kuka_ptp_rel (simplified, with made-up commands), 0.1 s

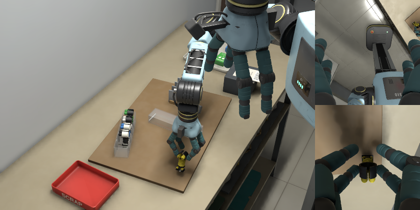R joints 42 60 -69 122 59 -82 -74, 369 -207 88, 3 3 -100, -68 73 0, 24, tips 19 -20 131, 19 20 131, -19 20 131, -19 -20 131. L joints 156 10 -147 47 -23 115 -72, 462 197 634, 0 0 -100, 0 -100 0, 112, tips 19 66 131, 19 -66 131, -19 -66 131, -19 66 131. Torso joints 778. Base. Camera 766 705 1040, -25 -75 -61, -95 32 0

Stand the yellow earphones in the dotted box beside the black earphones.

R: PTP_REL {A1 1.04, A2 0.01, A3 1.26, A4 -0.51, A5 2.14, A6 -1.66, A7 1.04}
L: PTP_REL {A1 -0.03, A2 -0.02, A3 0.00, A4 -0.05, A5 0.00, A6 0.01, A7 -0.01}
